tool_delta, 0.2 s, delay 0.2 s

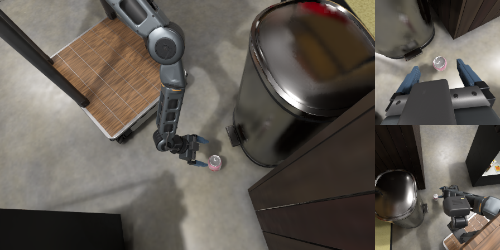R -20 964 263, 67 75 -5, -6 -1 -100, 94. Camera 1217, -9 92 38, 100 10 0

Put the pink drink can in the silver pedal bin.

R474500530
